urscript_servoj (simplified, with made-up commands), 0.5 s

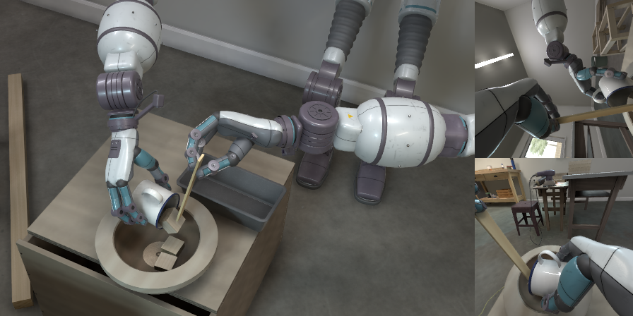R joints 46 55 -23 95 65 -39 35, 723 -375 494, 2 54 -84, 98 -19 -10, 74, tips 22 10 153, 30 106 155, 6 104 155. L joints 77 20 -73 99 -48 -15 32, 738 -259 667, 89 -38 -27, 23 86 -45, 0, tips 20 -47 153, 30 -66 154, 5 -69 155. Torso joints 241. Camera 1464 14 1483, -68 -18 -71, -31 95 5
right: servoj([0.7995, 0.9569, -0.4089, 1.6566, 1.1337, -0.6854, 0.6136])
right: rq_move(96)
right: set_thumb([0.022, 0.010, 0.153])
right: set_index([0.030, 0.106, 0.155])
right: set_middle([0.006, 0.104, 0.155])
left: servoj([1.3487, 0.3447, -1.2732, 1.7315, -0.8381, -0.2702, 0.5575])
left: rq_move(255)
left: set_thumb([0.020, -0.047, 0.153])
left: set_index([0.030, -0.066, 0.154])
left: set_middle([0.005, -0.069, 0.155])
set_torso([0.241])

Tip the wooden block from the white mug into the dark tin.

right: servoj([0.7288, 0.8921, -0.2815, 1.5117, 1.6982, -0.6435, 0.1706])
right: rq_move(127)
right: set_thumb([0.024, 0.039, 0.150])
right: set_index([0.030, 0.087, 0.153])
right: set_middle([0.006, 0.095, 0.153])
left: servoj([1.6553, 0.3119, -1.5494, 1.7741, -0.4967, -0.4841, 0.3798])
left: set_thumb([0.023, -0.068, 0.146])
left: set_index([0.030, -0.057, 0.150])
left: set_middle([0.006, -0.056, 0.148])
